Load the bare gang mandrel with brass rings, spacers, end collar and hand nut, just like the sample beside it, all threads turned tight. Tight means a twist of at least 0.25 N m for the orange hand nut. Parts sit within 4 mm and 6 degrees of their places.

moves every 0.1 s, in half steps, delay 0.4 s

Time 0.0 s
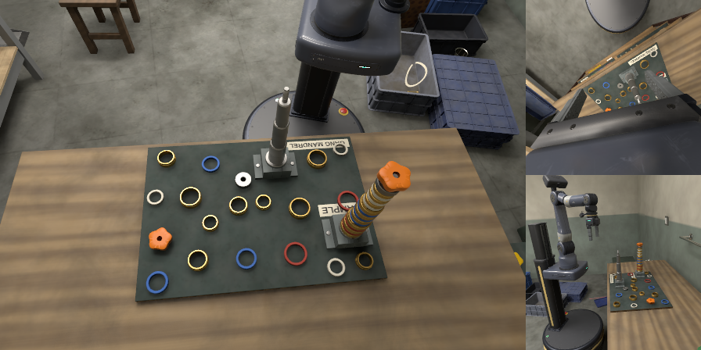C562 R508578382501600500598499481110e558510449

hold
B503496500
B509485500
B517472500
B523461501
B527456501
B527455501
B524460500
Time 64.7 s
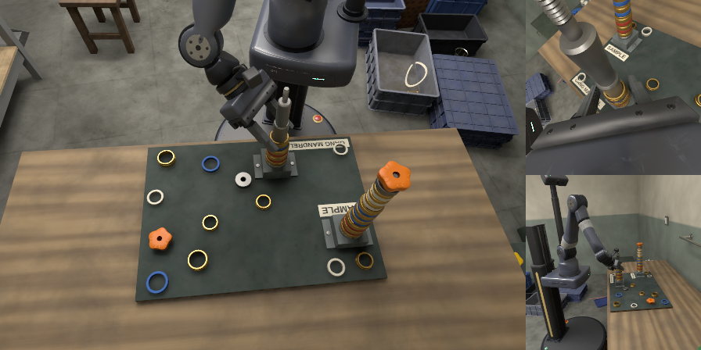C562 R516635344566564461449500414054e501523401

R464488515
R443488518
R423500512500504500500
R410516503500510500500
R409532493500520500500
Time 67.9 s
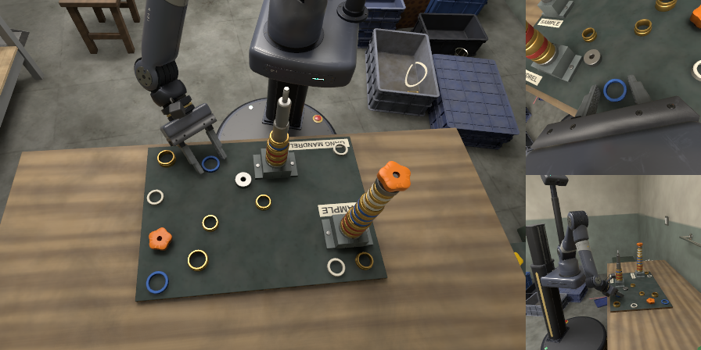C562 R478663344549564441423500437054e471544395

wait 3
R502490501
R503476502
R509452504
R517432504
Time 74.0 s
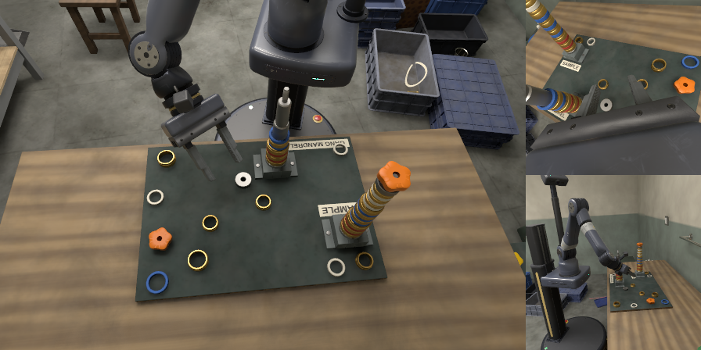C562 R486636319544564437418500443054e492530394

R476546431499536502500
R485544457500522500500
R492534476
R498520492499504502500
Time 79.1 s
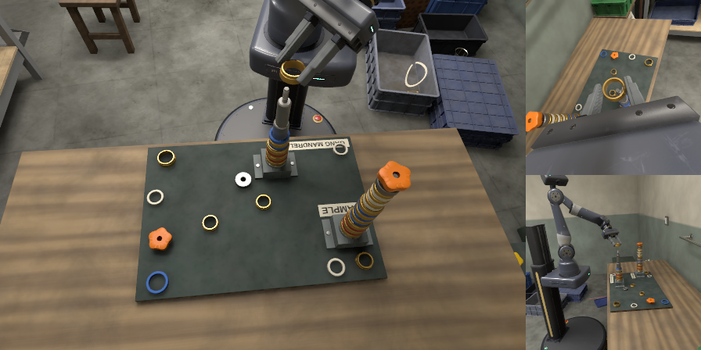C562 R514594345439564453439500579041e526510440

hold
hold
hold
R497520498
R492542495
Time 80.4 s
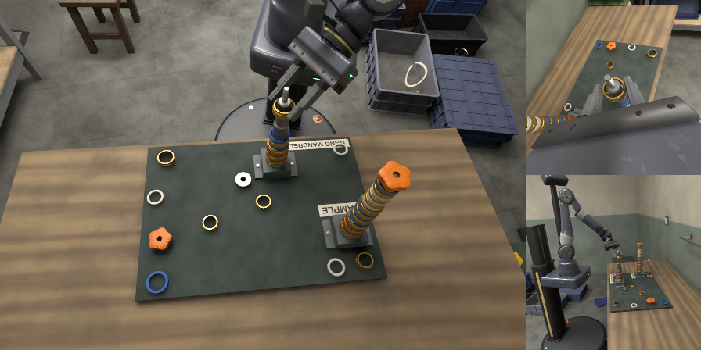C562 R512616344439565454439500579041e532512422

R500536500
R500530500
R500520500
R500512500500500500513
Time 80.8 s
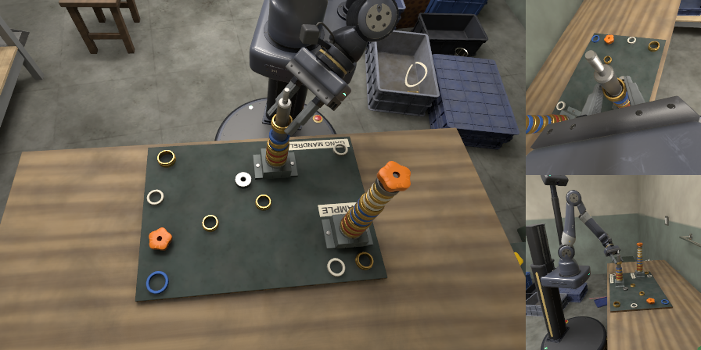C562 R512625344439565454439500580041e535514413

hold
hold
R499500502
hold
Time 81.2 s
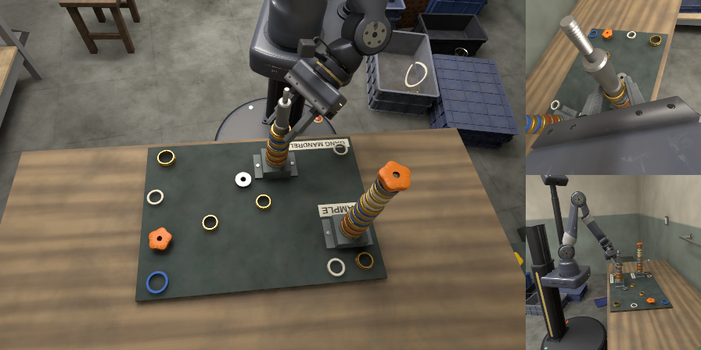C562 R512630344439565454440500580041e537516407

hold
hold
hold
R506494506
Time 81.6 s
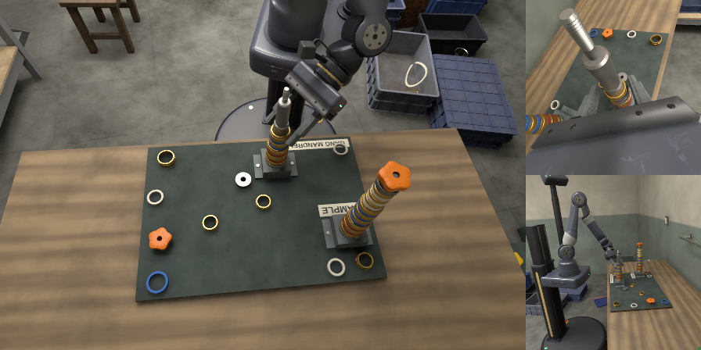C562 R512630344439565454440500580054e537516407

R518490509
R544484510
R566480505
R577478481
R570474452
R535462432
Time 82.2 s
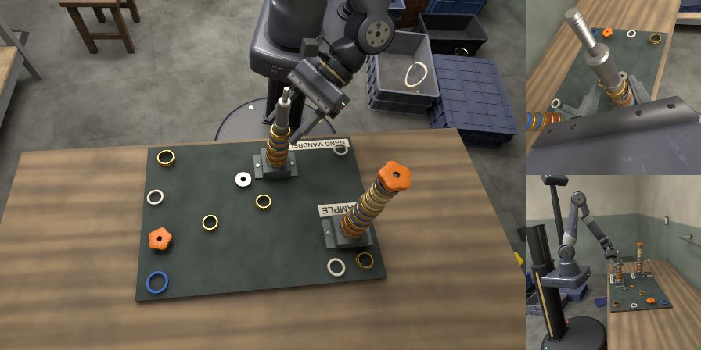C562 R515629345439565454440500580054e538516410

R494448425498502499500
R459442428492508497500
R439446436487514494500
R428456438486516496500
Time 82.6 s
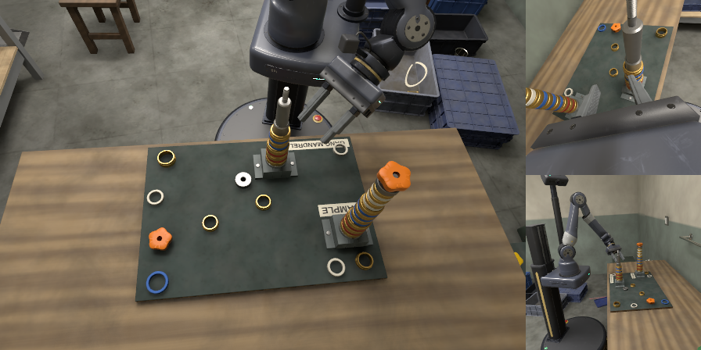C562 R531623338439564454439499580054e543517409

R421470438488516497500
R415484440492514497500
R413498443497512501500
R413514447501510503500
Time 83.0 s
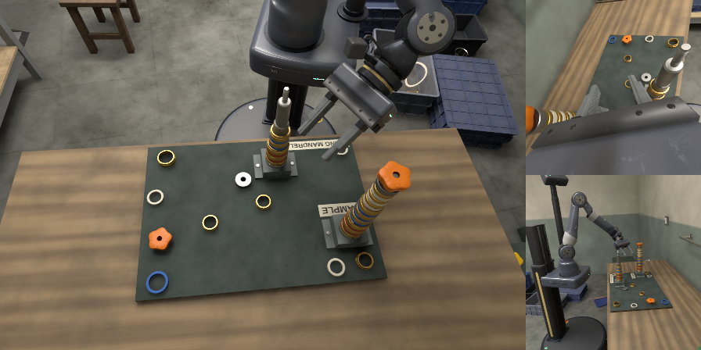C562 R522612323437564455446506584054e537517407

R413528450503510502500
R416540452506508502500
R419548452506506502500
R424554455506504502500
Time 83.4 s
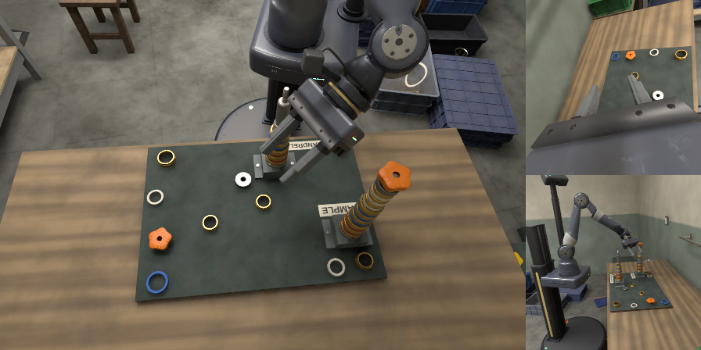C562 R503610309433562459455510589054e532520397

R427558455506502502500
R430562454506500502500
R435564453504500501500
R435568453503500502500
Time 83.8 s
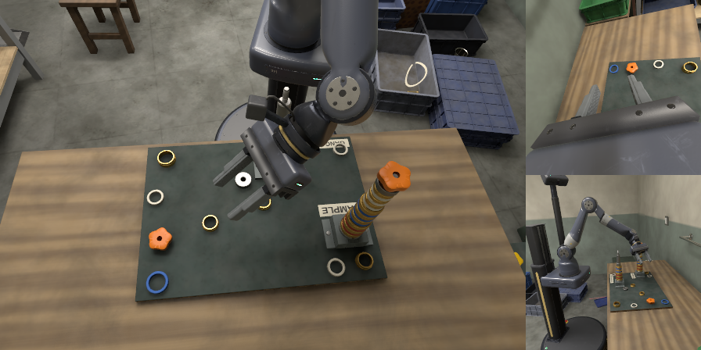C562 R487617300431563465460506591054e527527386

R435568457502502501500
R436572463500504500500
R439572469500504500500
R452564478
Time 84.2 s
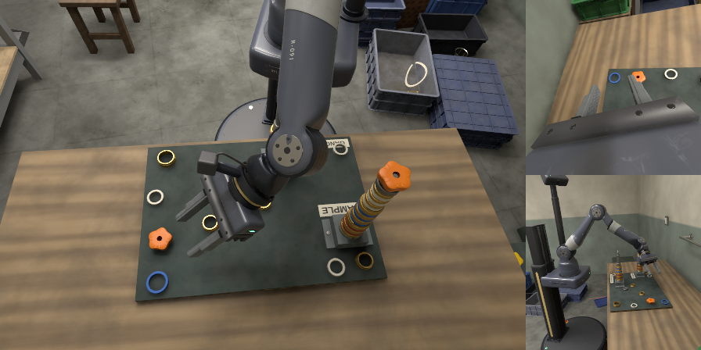C562 R470632288430565470461501592054e518543369

R468550484
R484534492
R494520498
hold
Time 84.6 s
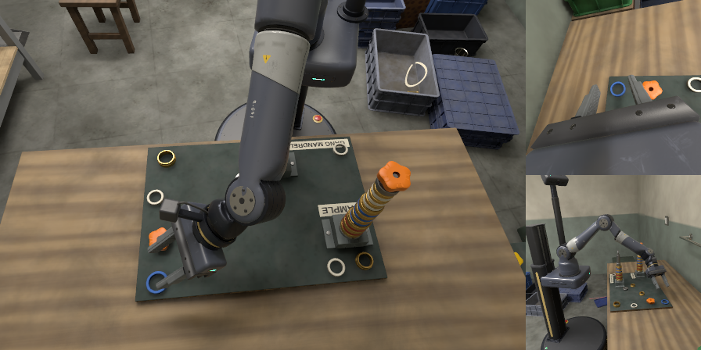C562 R456648280429565473464500593054e511558360

hold
hold
R501516503
R501532503
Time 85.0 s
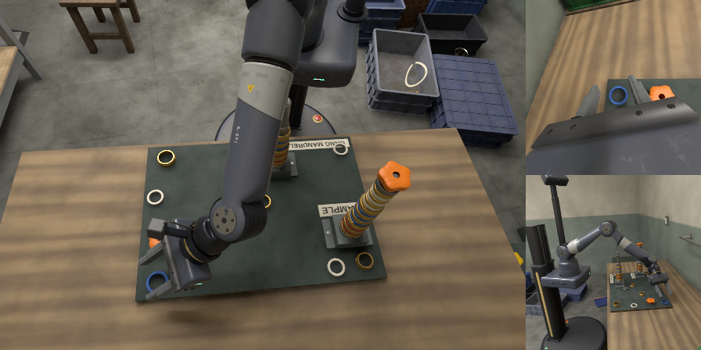C562 R453655278429565472463500593054e509562358

R501538503
R500532500
R500524500
R501512503
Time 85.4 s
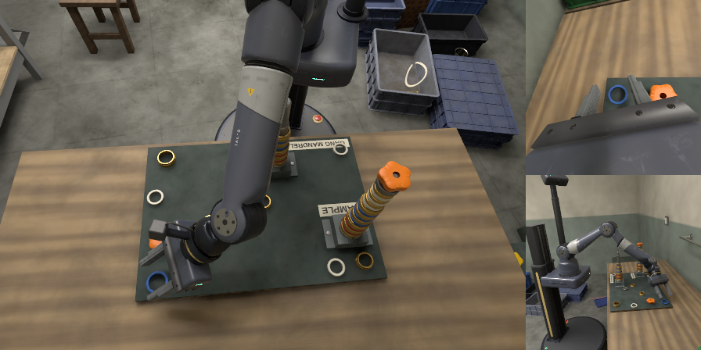C562 R453658278429565472463500593054e509565357

R501504503
hold
R499498502500502500476
R499498502
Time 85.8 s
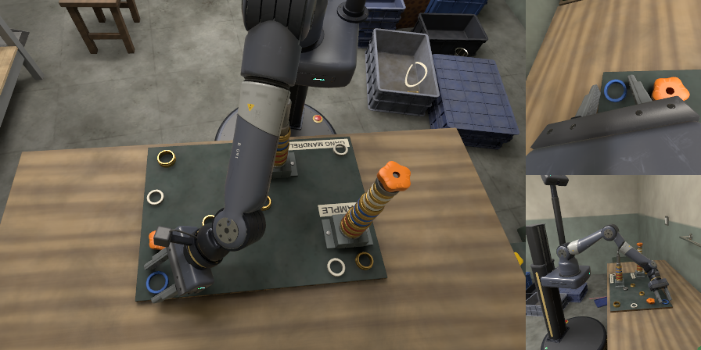C562 R453664278429565472463500593054e509568355

hold
hold
hold
hold
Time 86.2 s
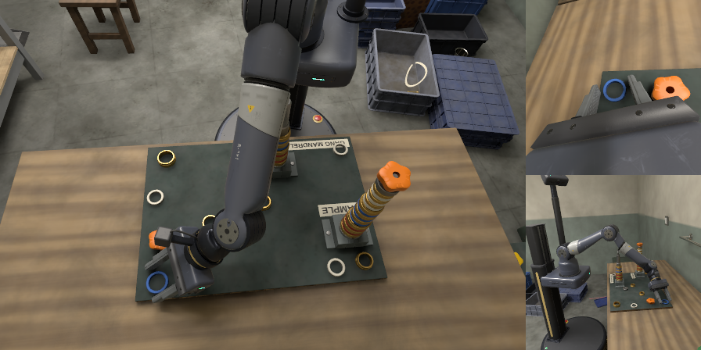C562 R453664278429565473464500593044e509569355

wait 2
R502488504
R504474508
R515450517
R525432531
R536420543
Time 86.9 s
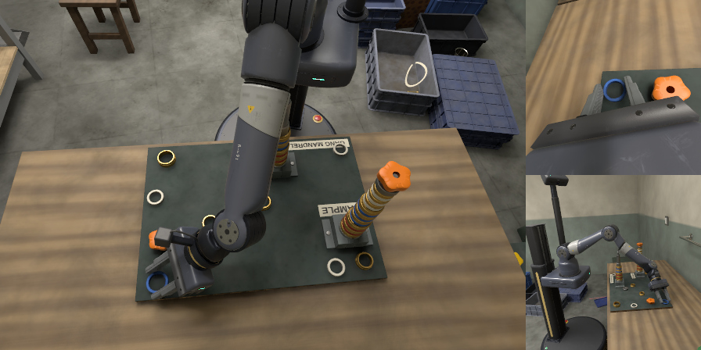C562 R453663278429565473464500593041e509568356

R544420550500500500500
R549420553500498500500
R548422555500498500500
R551424557500494500500
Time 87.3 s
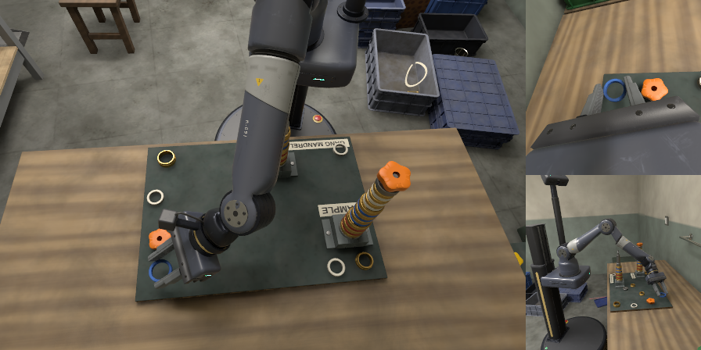C562 R458652282429564472464500593041e511559359

R553426558500488500500
R555426558500486500500
R555428558503486499500
R556428561503486499500
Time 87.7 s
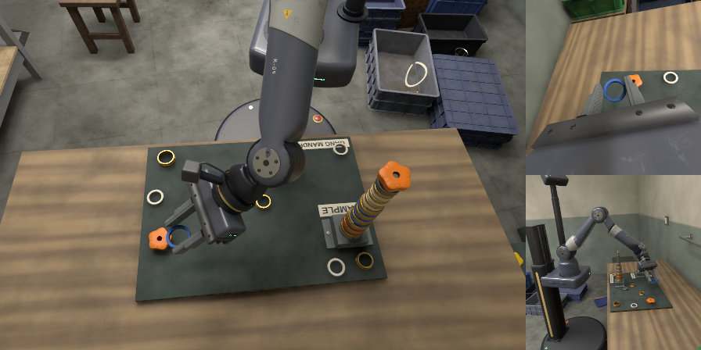C562 R470633295429564470461500592041e519537375

R554430560500486500500
R556430561500486500500
R556432561500486500500
R556436563501486498500
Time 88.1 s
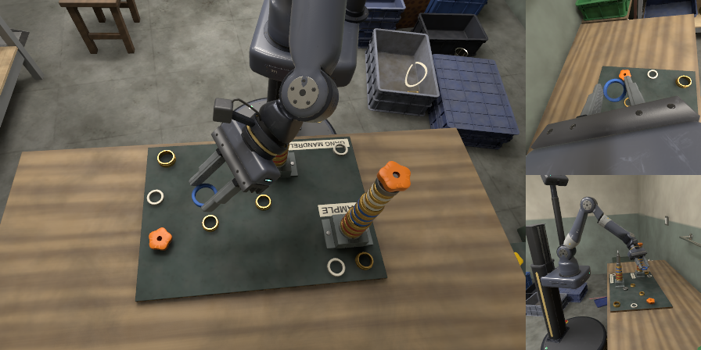C562 R482617308433564462451500587041e524522393

R557438566501488498500
R556440568
R559446570
R562460574
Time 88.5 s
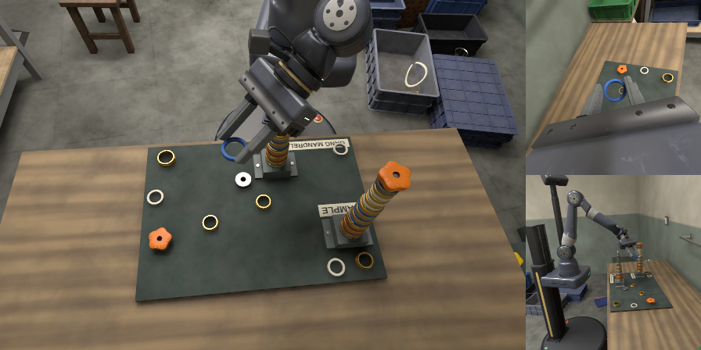C562 R495602321438564455441500581041e528513415

R557478573
R541504558
R522526536
R507528514
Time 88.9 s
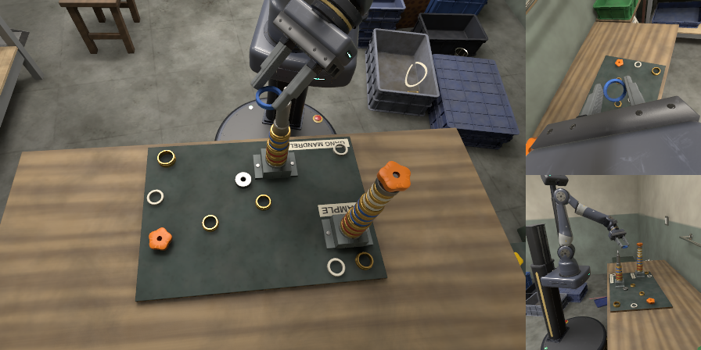C562 R506591334439564453439501579041e528511431

R499520502
R497510498
hold
hold
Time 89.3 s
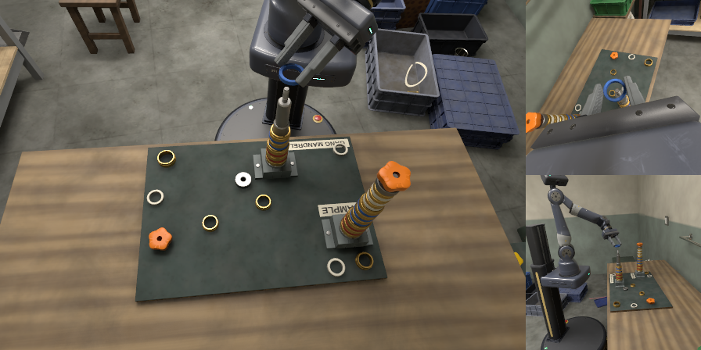C562 R514594345439564454439500580041e526510440

R495520497
R490542493
R492564495
R497578498
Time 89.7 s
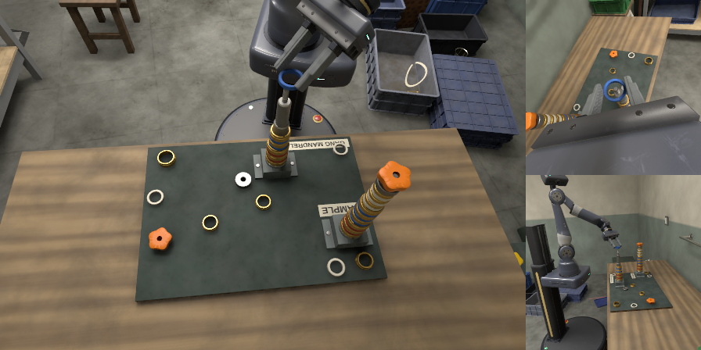C562 R514595345439564454440500580041e527510439

R499578497
R500568500
R500554500
R500544500500498500500
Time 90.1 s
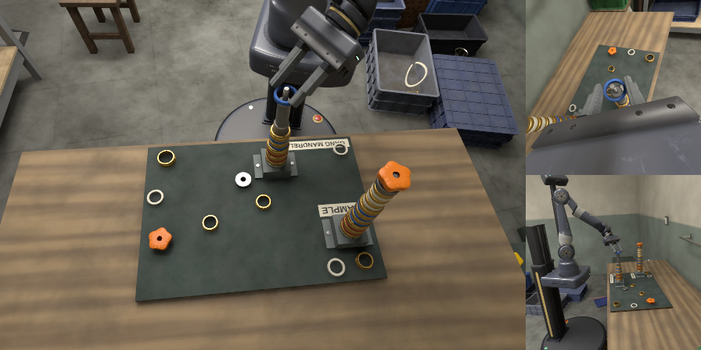C562 R512608344439564454440500580041e530511429

R499538502
R499532502
R500522500
R500512500498500499513
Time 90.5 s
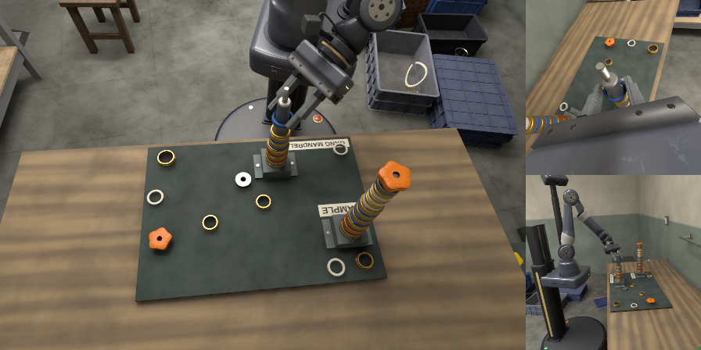C562 R512621344439564454439500580041e534513416

hold
R500500500500500500500
hold
hold
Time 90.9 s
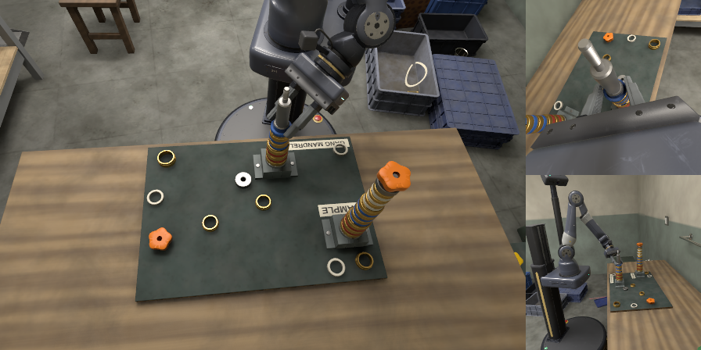C562 R512626344439564454439500580041e535515411

hold
R504494508
R512488518
R519480541
R518474564500502500500
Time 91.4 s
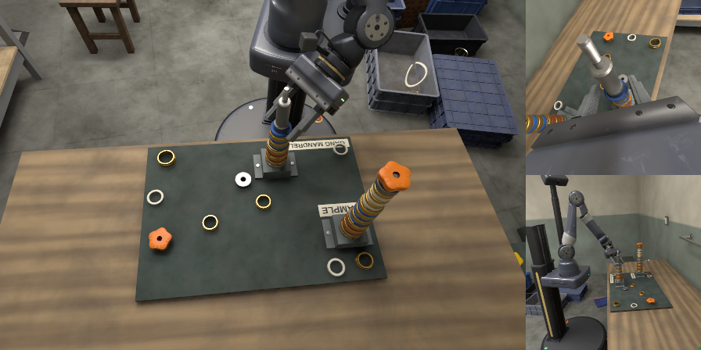C562 R512626344439564454439500580054e536515411

R492478581500508500500
R457488587501514498500
R423502569501516498500
R405514543500516500500
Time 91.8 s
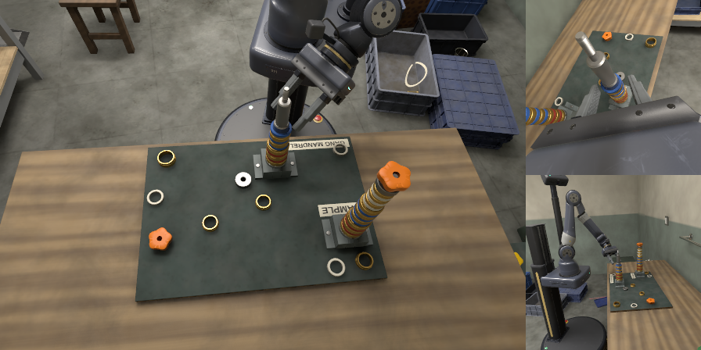C562 R516622352439564454440500580054e535512420

R396524520500518500500
R394528505500518500500
R396532491501516503500
R398536484501516503500
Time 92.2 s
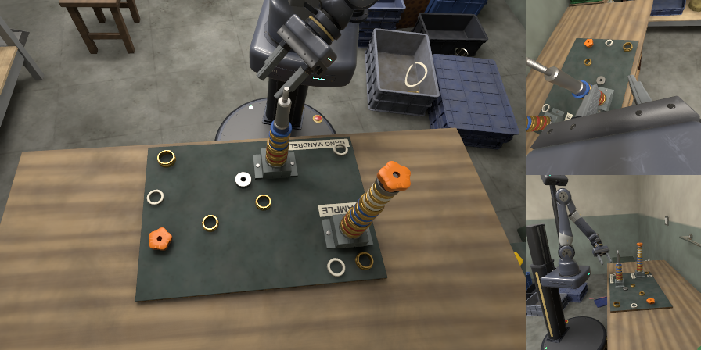C562 R502622367435565460448500586054e529511430

R402540474500516500500
R405544466500516500500
R410548458499516502500
R416552452499516502500
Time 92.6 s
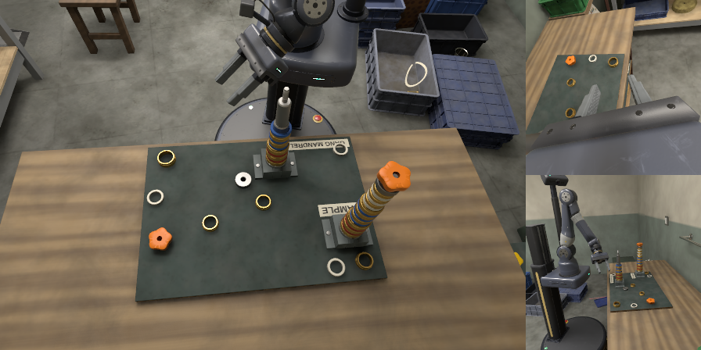C562 R480629366430564469460500592054e524513416

R425556451500514500500
R430560449500512500500
R448556459
R466548471
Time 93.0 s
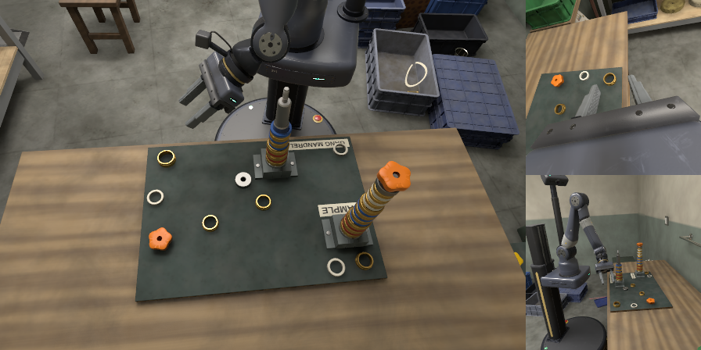C562 R460640358427564478471500596054e512522396

R482534483
R493520493
R499510497
R500502500500502500500
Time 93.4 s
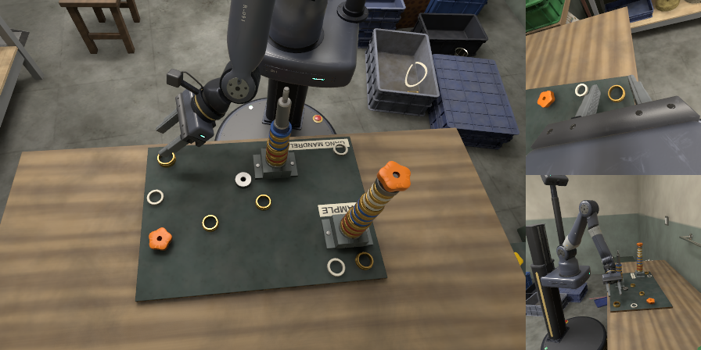C562 R449652349426565482476500597054e503533383

hold
hold
R502516504
R504532505
